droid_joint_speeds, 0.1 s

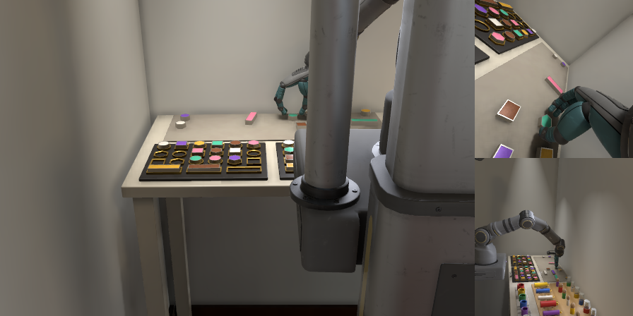R joints 16 60 36 82 9 36 -86, 534 177 29, 0 0 -100, 17 99 0, 30, tips 13 18 104, 18 61 105, 3 60 105. Torso joints 501. Base. Camera -618 224 430, 91 7 -42, 7 -100 -2

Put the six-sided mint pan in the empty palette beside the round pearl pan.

[-0.02, 0.03, -0.01, -0.02, 0.00, -0.01, 0.00, 0.73, 0.000, 0.000, 0.000, 0.000, -0.011, 0.000, 0.000, -0.011, 0.000, 0.000, 0.000, 0.000, 0.00]
